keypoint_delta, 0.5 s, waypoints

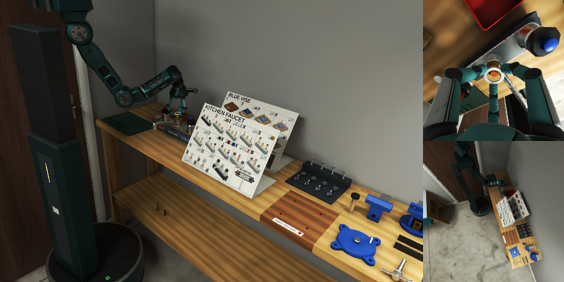R -145 653 1611, 0 100 0, -30 0 -95, 35, tips 0 -22 152, 21 12 152, -27 15 152. Base. Camera 791, 2 45 89, 100 -5 0

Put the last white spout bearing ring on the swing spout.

R499521500496501486506501515t500507497i491495496m510494497 B500500499
